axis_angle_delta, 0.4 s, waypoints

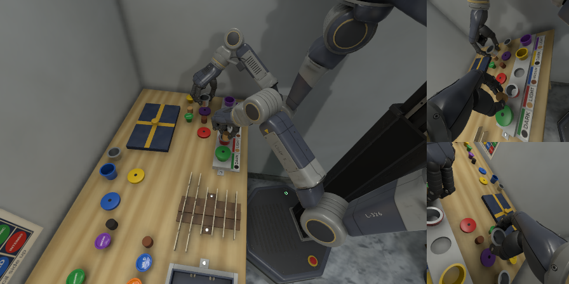R 419 -353 109, 2 1 -100, 94 34 2, 29, tips 15 24 124, 24 68 126, 6 69 125, -10 42 57, -22 41 52. L 361 -172 105, 1 -1 -100, -49 87 -1, 19, tips 15 -30 124, 24 -63 126, 7 -64 125, -10 -42 57, -22 -41 52. Base. Camera 484 261 595, -11 -63 -77, -99 13 4

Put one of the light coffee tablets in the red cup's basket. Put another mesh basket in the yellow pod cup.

right position: -0.1 -0.1 0.0; rotation: 0.08 0.99 0.11 0.4; gripper: 1.5; thumb: 0.0 0.6 -0.1; index: -0.1 -0.4 -0.1; middle: 0.0 -0.3 -0.1; ring: 0.0 0.0 0.0; little: 0.0 0.0 0.0
left position: -0.5 -3.2 -0.5; rotation: -0.09 0.03 -1.00 4.3; gripper: 0.4; thumb: 0.0 -0.7 -0.2; index: -0.1 0.4 -0.1; middle: 0.0 0.3 -0.1; ring: 0.1 0.1 0.1; little: 0.0 0.0 0.0
base: 0.0 0.0 0.0
